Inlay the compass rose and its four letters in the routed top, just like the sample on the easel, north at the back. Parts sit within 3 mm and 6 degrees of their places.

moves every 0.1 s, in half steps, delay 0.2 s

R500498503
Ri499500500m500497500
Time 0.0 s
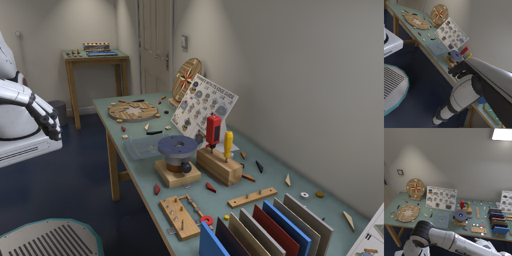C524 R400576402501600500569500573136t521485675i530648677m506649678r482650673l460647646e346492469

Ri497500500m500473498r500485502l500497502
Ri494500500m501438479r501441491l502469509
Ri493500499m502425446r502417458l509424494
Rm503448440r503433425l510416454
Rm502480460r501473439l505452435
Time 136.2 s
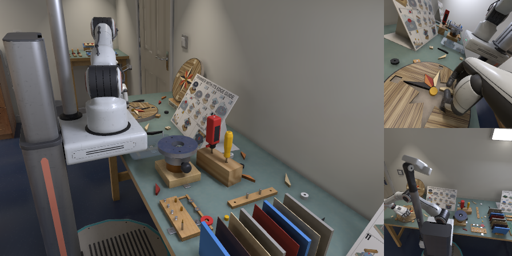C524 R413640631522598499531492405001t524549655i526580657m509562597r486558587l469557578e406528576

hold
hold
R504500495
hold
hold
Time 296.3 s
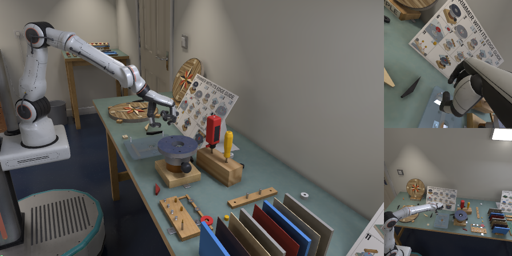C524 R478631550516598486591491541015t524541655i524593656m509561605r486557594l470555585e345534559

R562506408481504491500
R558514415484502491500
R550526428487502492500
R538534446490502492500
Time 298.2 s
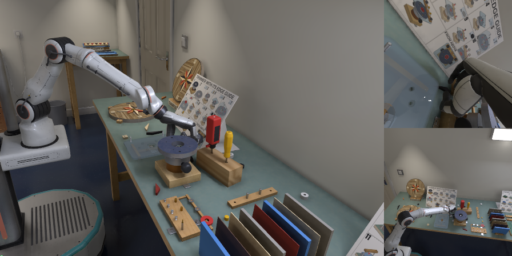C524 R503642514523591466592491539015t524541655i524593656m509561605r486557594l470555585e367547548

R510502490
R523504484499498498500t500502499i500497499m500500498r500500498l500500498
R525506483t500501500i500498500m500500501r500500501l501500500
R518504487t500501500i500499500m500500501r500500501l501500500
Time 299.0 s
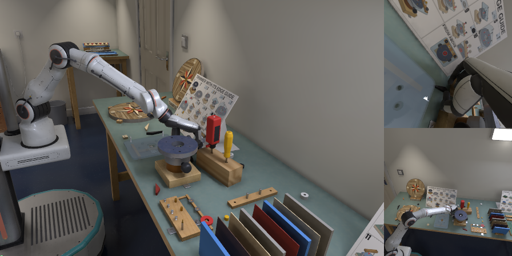C524 R508645511524591466591491540012t524543654i525590656m509561603r486557592l470556583e372551545

Rt500502500i500499500m500500501r500501500l501500500
Rt500502500i500498500m500500496r500501497l500501497
Rt500500501i500499500m500500501r500500501l500500501
Rt500499500
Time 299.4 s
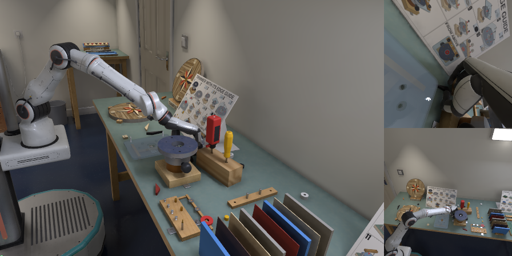C524 R508647511524591465591491540011t524544654i525590656m509561604r486557593l470556584e373552545

Rt500502500i500498500
Rt500505500i501495500
hold
Rt500504500i501495500
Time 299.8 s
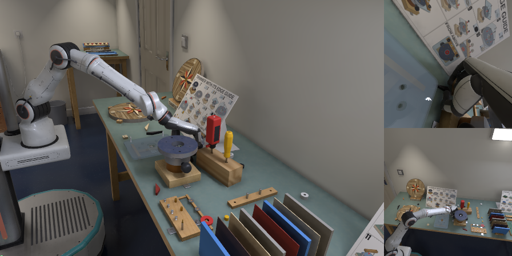C524 R508647511524591465591491540009t524545654i525588656m509561605r486557594l470556585e373552545

Ri500495500
Rt500502500i500495500
Rt500503500i500495500
Rt500500499i500499499l500500499
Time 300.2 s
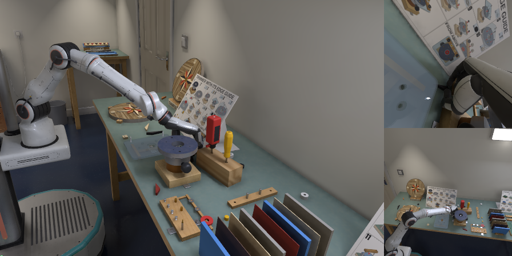C524 R508647511524591465591491540001t525549655i526582657m509561605r486557594l470556585e373552545

Rt500502498i500498498m500500497r500500496l501500497
Rm500499495l501500496
Rt500503499i500497499r500500496l501501496
Rm500500495r500500496l501501496
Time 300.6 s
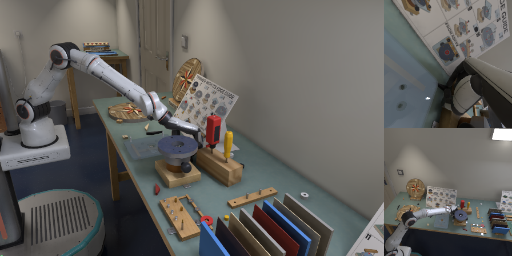C524 R508647511524591465591491540000t524550654i526581656m509561604r486557592l470556583e373552545

Rm500500496r500500496
Rm500500496r500501496l500501497
Rm500501497
hold
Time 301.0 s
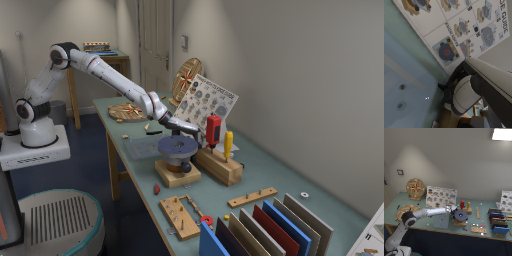C524 R508647511524591465591491540000t524550654i526581657m509561597r486557587l470557578e373552545

R498494501m500502498r499502498l500500499
R498490501
R497484500
R497480500
R497478500
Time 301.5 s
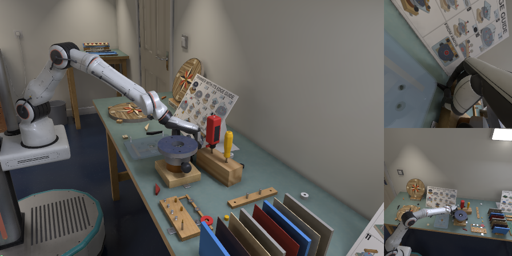C524 R508646511524591465591491540001t524550654i526581657m510563594r486559584l469558576e373552545

R498476501
R498476501
R498480501
R498488501
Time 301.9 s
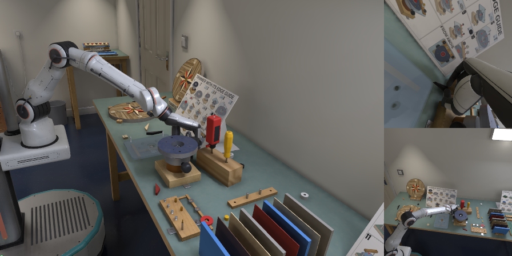C524 R508642511524591465591491540001t524550654i526581657m510563594r486559583l469558576e372551546

hold
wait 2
R497494500
R497488500
R497480502
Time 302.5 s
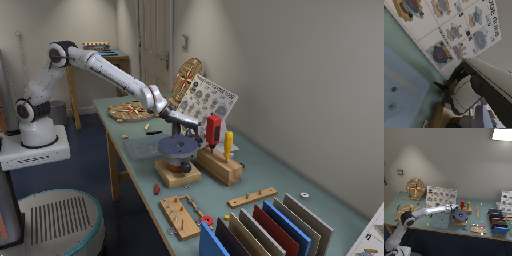C524 R508640511524591465591491540001t524550654i526581657m510563594r486559583l469558576e371550546

R493476507
R483470521
R470470541
R455476568
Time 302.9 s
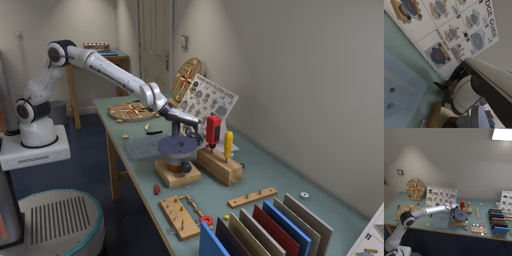C524 R508637511524591465591491540001t524550654i526581657m510563594r486559583l469558576e370549546

R443488589
R435494599501502502500
R435498602
R438500597
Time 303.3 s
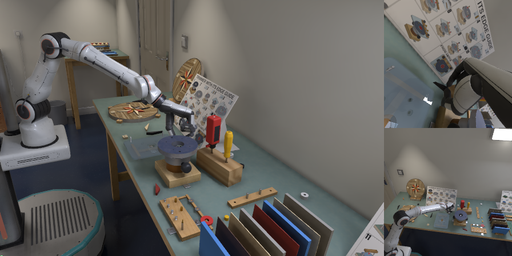C524 R499633524525591465591491540001t524550654i526581657m510563594r486559583l469558576e360542553

R441500593501500502500
R445500585
R450498579
R454498571501502502500
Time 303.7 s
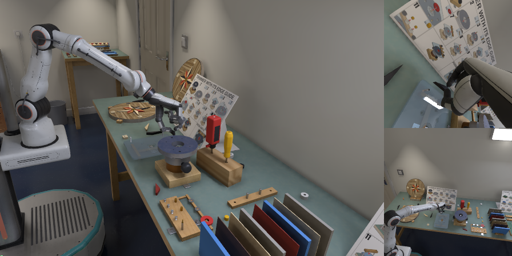C524 R486633545524591465592490539001t524550654i526581657m510563594r486559583l469558576e347535561

R457498567
R457500567
R454500571503500500500
R449500580
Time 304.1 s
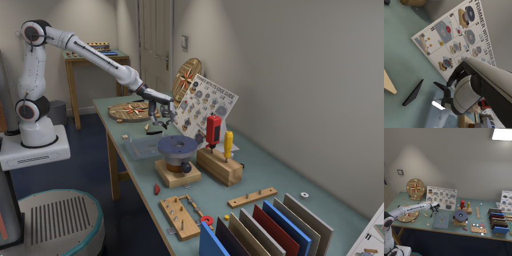C524 R476633561524591465592490538001t524550654i526581657m510563594r486559583l469558576e338532564

R444500591
R436500601
R434500605500502500500
R431502607
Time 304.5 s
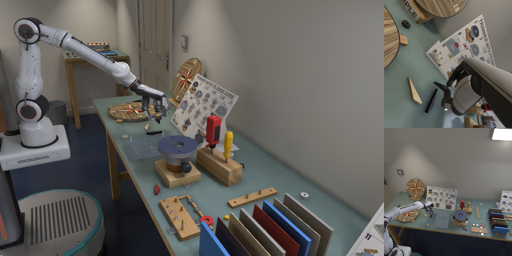C524 R465633578525591466592489538001t524550654i526581657m510563594r486559583l469558576e329531566

R433502606503502500500
R433502606
R432502609
R432500609
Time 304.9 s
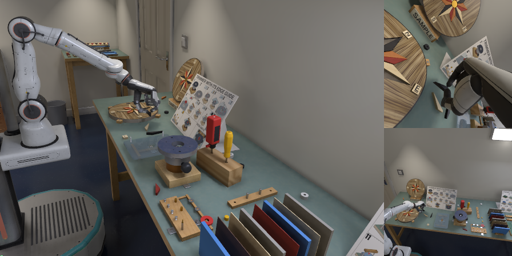C524 R451633600525591466592488537001t524550654i526581657m510563594r486559583l469558576e322530566

R432500609502502503500
R434502605
R438502600501500502500
R443508586501500502500
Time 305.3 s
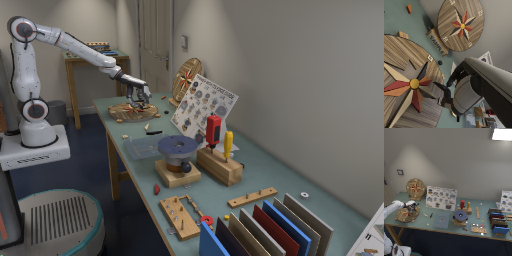C524 R436633624525591466592488536001t524550654i526581657m510563594r486559583l469558576e321530568

R453512572
R465522554
R476526539
R486524522
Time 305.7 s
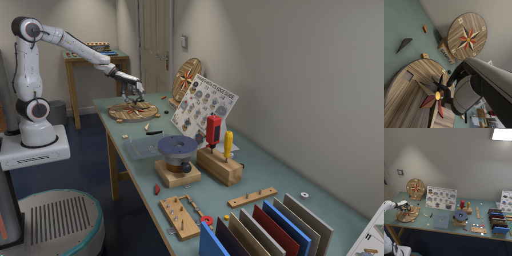C524 R424634643526591467593487536001t524550654i526581657m510563594r486559583l469558576e324531573

R493518507
R497510500
R499504498503500500500
hold
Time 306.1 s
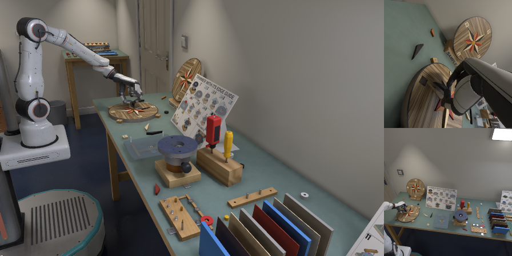C524 R420639649525591466593488536001t524550654i526581657m510563594r486559583l469558576e326531578

R500498497
hold
hold
R500498497
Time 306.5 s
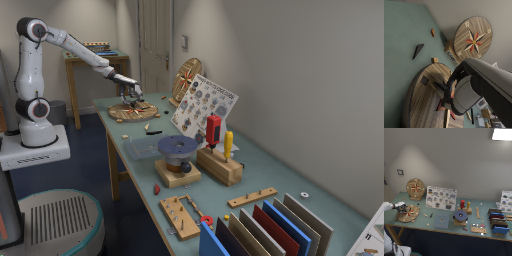C524 R420639649525591467593488535001t524550654i526581657m510563594r486559583l469558576e327531578

R501500494
Ri501496498
R500498497
hold
hold
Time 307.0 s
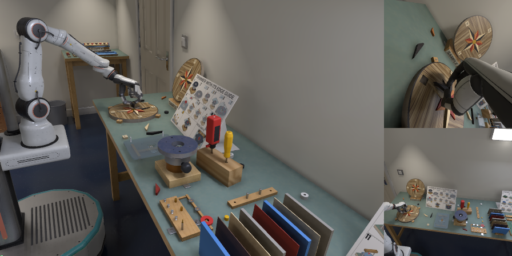C524 R420640648525591467593488535001t524550654i526581657m510563594r486559583l469558576e326531578

R500500500500500503500
R498504501499502508500
R498506501499502508500t500501500i500499500
R500508500t500501501i500500502m499499512r500498510l501498509
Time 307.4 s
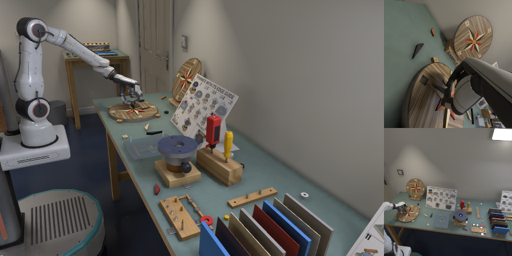C524 R420640648524591467593488535000t525552654i527577655m510563594r486559583l469558576e327531578

Rt500503501i500498502
Rt500504501i500497501
Rt500505500
Rt500496500i499506499
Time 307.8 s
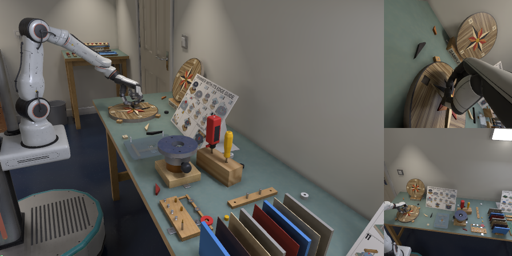C524 R420641649520592466593492535000t525554654i527577657m509561604r486557592l470555583e328532579

Rt500490500i499512499
Rt500488500i498513500
hold
hold
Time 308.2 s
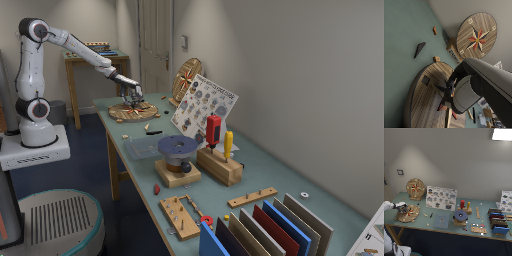C524 R420641649520592467593492535000t525552655i526582656m509562606r486557593l470555585e328532579

hold
hold
R499492498
R501486494
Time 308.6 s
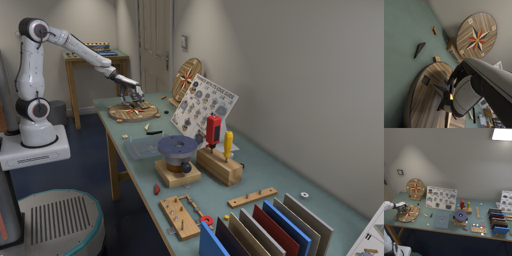C524 R420641649520592467593492535011t524544655i525590657m509562606r486557593l470555585e328532579

R505480487503500500500
R510480473504502502500
R518488453507504503500
R526494433510506503500
